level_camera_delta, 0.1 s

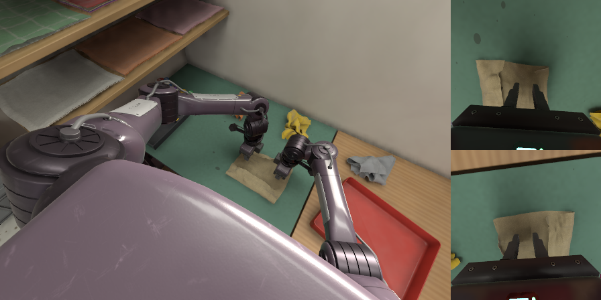R 227 702 298, 0 100 0, -57 0 -82, 28. L 103 701 385, 0 100 0, 57 0 82, 28. Base. Head 35 59. Camera 749, 0 86 51, 100 0 0

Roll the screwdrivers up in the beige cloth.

R502501501 L498506499 B500500500
